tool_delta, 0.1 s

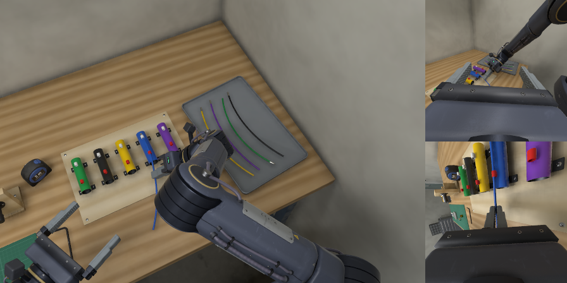R -158 943 422, -75 66 -4, 62 73 27, 4. L -246 734 216, 59 7 81, 81 -2 -59, 110. Camera 989, 0 87 49, 100 0 0

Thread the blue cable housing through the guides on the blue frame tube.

R515501501501496497496 L500500501500500500500
